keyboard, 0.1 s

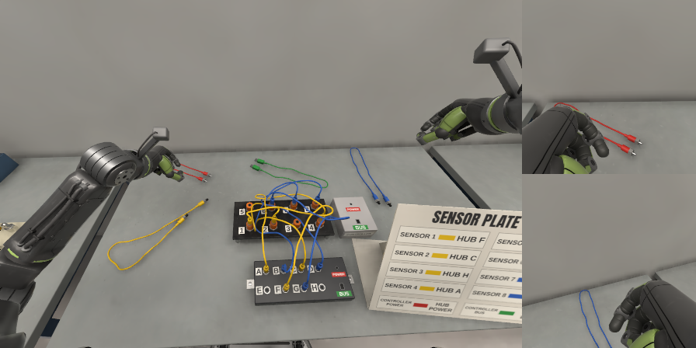R 356 277 366, -36 88 30, 64 0 77, 11, tips 18 29 107, 17 66 108, 7 44 74, -10 40 66, -21 39 59. L -233 429 396, 41 89 20, 45 -1 -89, 13, tips 17 -27 106, 18 -67 108, 6 -43 74, -10 -40 66, -21 -39 59. Base. Head 0 48. Camera 619, 0 74 67, 100 0 0

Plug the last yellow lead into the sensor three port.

B -1 0 0.4
